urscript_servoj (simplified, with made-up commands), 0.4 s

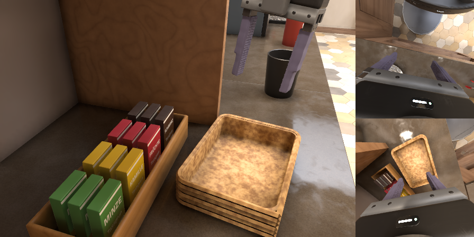R joints 89 -13 0 97 5 69 -71, 92 -639 208, 9 -12 -99, 32 94 -9, 74. L joints -66 20 -28 95 -7 80 40, 390 -30 227, 0 0 -100, 0 100 0, 110. Torso joints 565. Camera 563 -631 398, -81 -27 -52, -31 95 0
right: servoj([1.5471, -0.2270, 0.0039, 1.6920, 0.0815, 1.2022, -1.2438])
right: rq_move(84)
left: servoj([-1.1460, 0.3454, -0.4835, 1.6645, -0.1165, 1.3913, 0.7029])
left: rq_move(0)
set_torso([0.565])

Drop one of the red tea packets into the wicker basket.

right: servoj([1.5576, -0.2405, 0.0170, 1.7614, 0.1438, 1.0197, -1.0056])
right: rq_move(96)
